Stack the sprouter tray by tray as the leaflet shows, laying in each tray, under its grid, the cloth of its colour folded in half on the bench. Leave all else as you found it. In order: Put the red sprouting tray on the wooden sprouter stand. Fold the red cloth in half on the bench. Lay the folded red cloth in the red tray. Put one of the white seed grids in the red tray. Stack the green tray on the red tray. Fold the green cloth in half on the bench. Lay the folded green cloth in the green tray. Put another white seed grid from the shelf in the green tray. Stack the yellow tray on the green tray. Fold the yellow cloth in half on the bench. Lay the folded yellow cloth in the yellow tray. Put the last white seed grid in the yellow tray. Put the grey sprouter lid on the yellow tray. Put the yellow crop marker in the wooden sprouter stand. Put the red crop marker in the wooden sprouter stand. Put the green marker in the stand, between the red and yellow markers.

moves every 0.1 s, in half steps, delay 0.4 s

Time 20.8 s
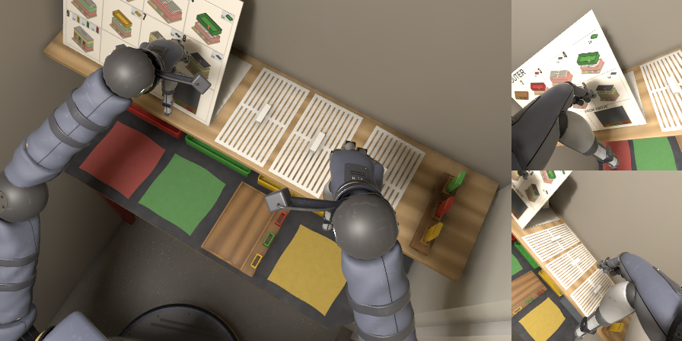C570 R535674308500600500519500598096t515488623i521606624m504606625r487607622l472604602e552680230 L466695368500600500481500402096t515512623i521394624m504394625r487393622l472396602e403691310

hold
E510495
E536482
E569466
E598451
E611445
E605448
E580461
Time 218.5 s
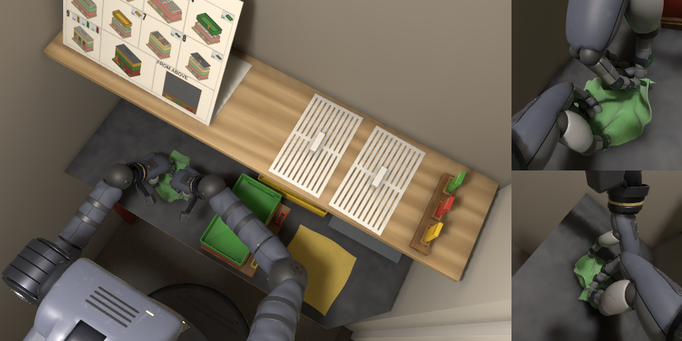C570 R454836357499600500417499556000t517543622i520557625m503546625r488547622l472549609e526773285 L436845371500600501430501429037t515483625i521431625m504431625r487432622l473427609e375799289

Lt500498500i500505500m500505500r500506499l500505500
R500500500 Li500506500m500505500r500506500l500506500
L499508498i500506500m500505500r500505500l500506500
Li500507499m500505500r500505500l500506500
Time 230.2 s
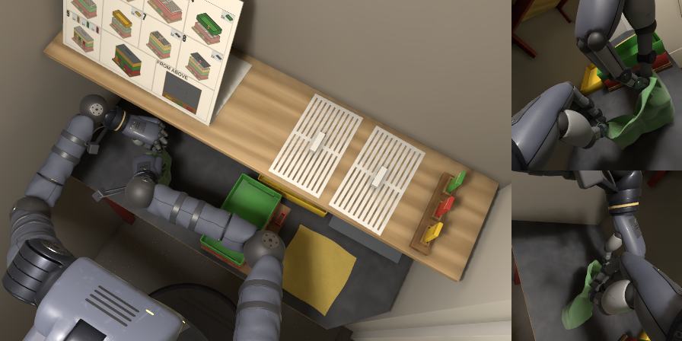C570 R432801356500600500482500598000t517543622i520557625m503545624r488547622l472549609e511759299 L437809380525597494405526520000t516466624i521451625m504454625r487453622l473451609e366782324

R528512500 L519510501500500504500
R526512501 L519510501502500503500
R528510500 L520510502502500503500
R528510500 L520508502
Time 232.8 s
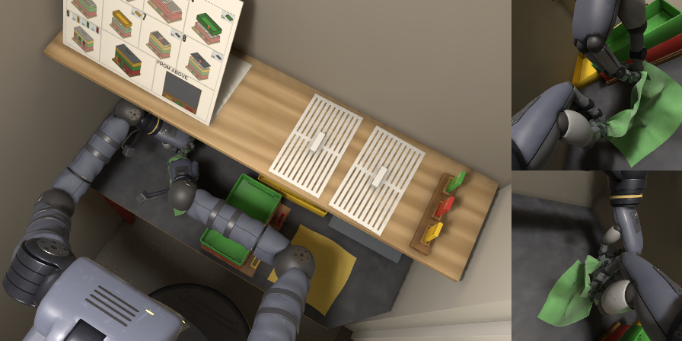C570 R455812358500600500482500598000t517543622i520557625m503545624r488547622l472549609e529763291 L454820383513599497403513520000t516466624i521451625m504454625r487453622l473451609e380785330

R524516509500494500500 L523520508
R525518507500496500500 L521520509500498504500
R526518506500496500500 L523520508501496506500
R526518506500496500500e518496494 L522522506501496506500
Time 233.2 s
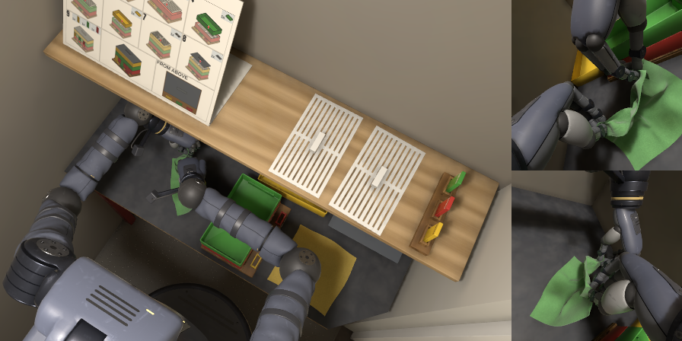C570 R460815360500600500479500598000t517543622i520557625m503545624r488547622l472549609e532764290 L458823385510599498402510518000t516466624i521451625m504454625r487453622l473451609e384785331

R525520504500494500500 L521522504500496504500
R520522502500494500500 L521522504500496504500
R515524503 L517526502501496506500
R513526502 L514526501503494505500
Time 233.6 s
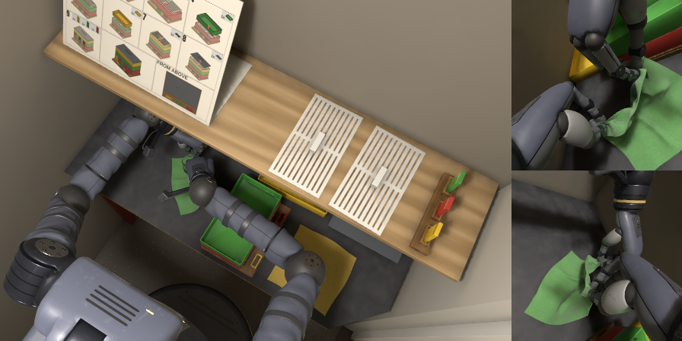C570 R465819361500600500476500597000t517543622i520557625m503545624r488547622l472549609e535764288 L462827387506600499401507516000t516466624i521451625m504454625r487453622l473451609e389785333

R507522500 L512520500503494505500
R503516498 L507514500
R502508499
hold
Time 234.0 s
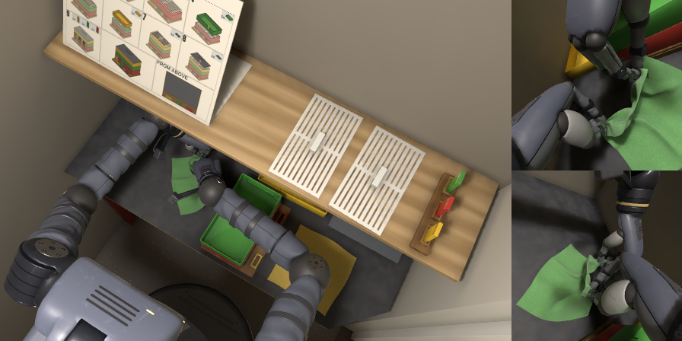C570 R470824362500600500473500596000t517543622i520557625m503545624r488547622l472549609e537764287 L467834388502600499401502513000t516466624i521451625m504454625r487453622l473451609e393786333

hold
hold
hold
R497500499
